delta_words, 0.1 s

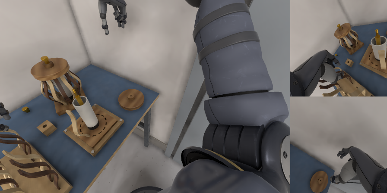R -124 186 553, 0 100 0, 53 0 85, 72, tips 15 3 125, 24 90 126, 7 90 125, -10 40 66, -21 39 59. L -392 308 189, -4 100 6, 46 7 -88, 12, tips 15 -28 124, 15 -65 126, 6 -44 74, -10 -40 66, -21 -39 59. Base. Camera 569, 0 73 68, 100 0 0

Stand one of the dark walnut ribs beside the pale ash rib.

R right 0t500500500i500500500m500500500r500500500l500500499 L left 14 near 8 cw 16 close 1t500500500i500500500m500500500r500500499l500500500
